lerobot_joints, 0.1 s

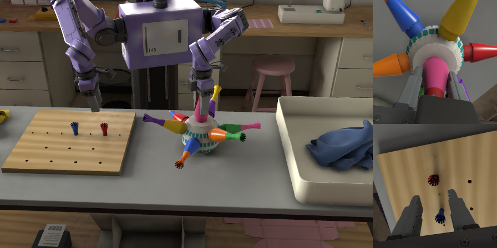R joints 160 32 1 100 -1 -80 134, 467 -344 164, -11 16 -98, 94 -31 -15, 43. L joints 109 0 70 48 82 108 107, 603 2 168, 0 0 -100, -99 -11 0, 40. Torso joints 627. Base. Camera 1866 -440 940, -81 25 -53, 29 96 0
{"right_j1.pos": 159.9, "right_j2.pos": 31.8, "right_j3.pos": 1.4, "right_j4.pos": 100.1, "right_j5.pos": -1.4, "right_j6.pos": -80.0, "right_j7.pos": 134.1, "right_grip.pos": 46, "left_j1.pos": 109.3, "left_j2.pos": 0.0, "left_j3.pos": 70.4, "left_j4.pos": 48.3, "left_j5.pos": 82.4, "left_j6.pos": 108.3, "left_j7.pos": 106.6, "left_grip.pos": 43, "t1.pos": 626.7, "forward.pos": 0.0, "left.pos": 0.0, "turn_left.pos": 0.0}

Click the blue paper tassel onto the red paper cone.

{"right_j1.pos": 162.6, "right_j2.pos": 26.5, "right_j3.pos": -3.0, "right_j4.pos": 105.8, "right_j5.pos": -10.4, "right_j6.pos": -76.1, "right_j7.pos": 137.4, "right_grip.pos": 46, "left_j1.pos": 109.0, "left_j2.pos": -0.1, "left_j3.pos": 71.0, "left_j4.pos": 48.0, "left_j5.pos": 81.7, "left_j6.pos": 108.8, "left_j7.pos": 131.3, "left_grip.pos": 37, "t1.pos": 626.0, "forward.pos": 0.0, "left.pos": 0.0, "turn_left.pos": 0.0}
